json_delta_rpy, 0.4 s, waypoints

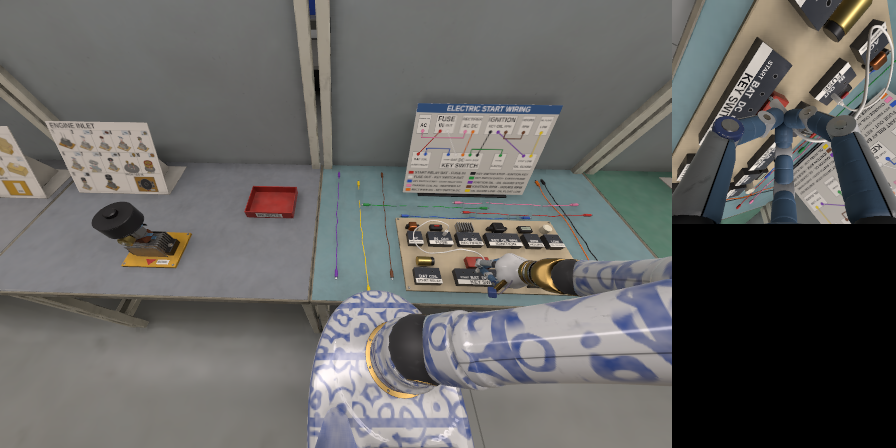R 298 -307 124, 48 8 -88, 87 11 48, 1, tips 0 -9 146, 7 4 143, -7 4 144. Base. Head 0 55. Camera 11 151 770, 57 0 -82, 0 -100 0

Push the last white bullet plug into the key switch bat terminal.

{"arm": {"position": {"x": 0.9, "y": -13.6, "z": -11.7}, "rotation": {"roll": -0.8, "pitch": -2.4, "yaw": 0.3}, "grip": 0.00, "thumb": {"thumb_x": 0.0, "thumb_y": 1.4, "thumb_z": -0.5}, "index": {"index_x": -10.8, "index_y": -2.8, "index_z": -6.1}, "middle": {"middle_x": 10.9, "middle_y": -2.5, "middle_z": -6.1}}, "base": {"forward": 0.2, "left": 0.5, "turn_left": 0.0}}
